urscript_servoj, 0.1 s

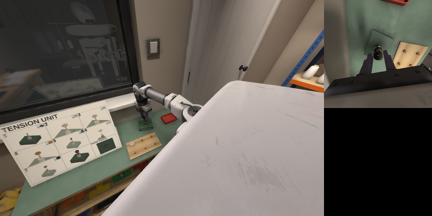R joints 84 98 -95 82 -81 86 -94, 669 -404 93, 0 0 -100, -100 -3 0, 31. Torso joints 606. Base. Camera 225 -66 610, 50 -60 -62, -76 -64 0
servoj([1.4654, 1.7184, -1.6645, 1.4282, -1.4134, 1.5027, -1.6483])
rq_move(184)
set_torso([0.606])
set_base([0.000, 0.000, 0.0000])

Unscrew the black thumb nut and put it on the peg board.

servoj([1.4631, 1.7355, -1.6849, 1.4265, -1.3915, 1.4867, -1.1782])
set_base([0.000, 0.000, 0.0003])
